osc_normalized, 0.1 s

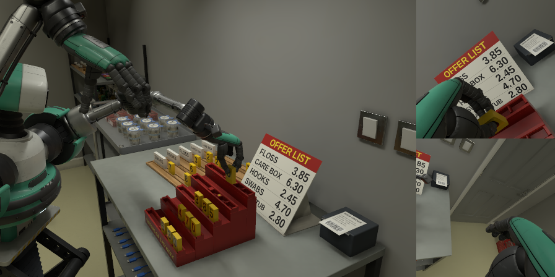R 455 -236 499, 0 0 -100, 100 0 0, 96, tips 15 -12 123, 21 106 124, 4 106 125, -13 107 122, -28 104 102. L 652 114 224, 7 6 -100, -81 -58 -9, 9, tips 16 -33 124, 24 -58 125, 6 -57 125, -10 -43 56, -22 -42 51. Base. Camera 698 -833 660, -11 93 -34, 99 11 -1

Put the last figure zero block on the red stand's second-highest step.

[0.000, 0.000, 0.000, 0.000, 0.000, 0.000, -1.00, 0.000, 0.000, 0.000, 0.000, 0.000, 0.000, 0.000, 0.000, 0.000, 0.000, 0.000, 0.000, 0.000, 0.000, 0.000, 0.003, -0.092, -0.048, 0.000, 0.000, 0.000, 1.00, 0.000, 0.000, 0.000, 0.000, 0.000, 0.000, 0.000, 0.000, 0.000, 0.000, 0.000, 0.000, 0.000, 0.000, 0.000, 0.000, 0.000, 0.000]
